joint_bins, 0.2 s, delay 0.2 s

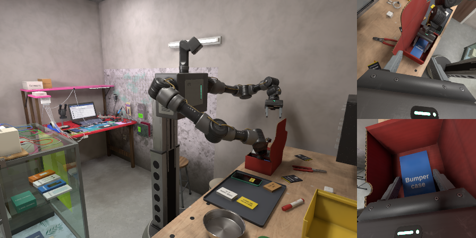R joints 55 -8 -69 46 -51 -8 -147, 549 180 23, 4 67 -74, 100 -5 0, 82. L joints 63 61 -42 94 -81 20 -131, 540 347 287, 20 -68 -71, -96 -29 0, 70. Torso joints 875. Base. Camera 824 -1093 571, -58 78 -23, 80 60 0

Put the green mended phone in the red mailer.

128 128 128 127 128 128 128 210 128 128 128 127 128 128 127 162 128 128 128 128
